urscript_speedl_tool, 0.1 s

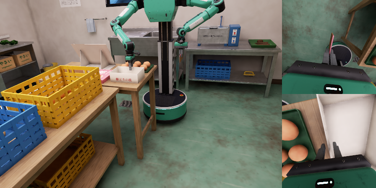R -130 565 1739, -1 100 0, -33 -1 -94, 27. L 328 484 1753, 0 100 0, -94 0 34, 2. Base. Camera 1435, -3 43 90, 100 7 0

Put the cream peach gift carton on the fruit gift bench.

speedl(in_tool([0.004, 0.003, -0.191, 0.00, 0.00, 0.00]), a=5) # right
rq_move(193) # right
speedl(in_tool([0.000, 0.000, 0.000, 0.00, 0.00, 0.00]), a=5) # left
rq_move(255) # left
set_base([0.000, 0.000, 0.00])
